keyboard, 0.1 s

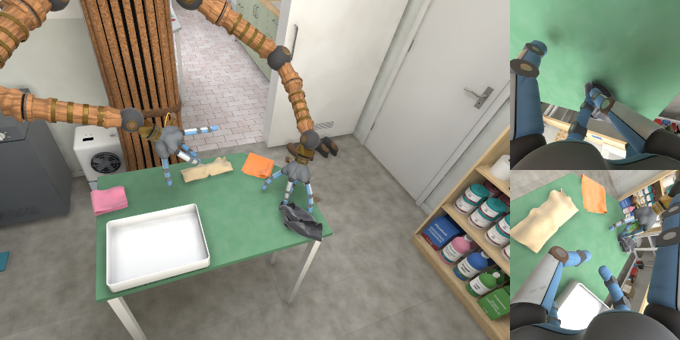R -165 798 848, 69 70 18, 42 -19 -89, 28, tips 0 -24 179, 144 0 160, 0 24 179, -146 0 158. L 235 983 820, -22 89 -39, 46 45 77, 0, tips 0 0 179, 116 0 177, -4 -13 185, -115 0 177. Base. Camera 1860, 7 70 71, 100 -9 0

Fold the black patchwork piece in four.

L> r4 i1
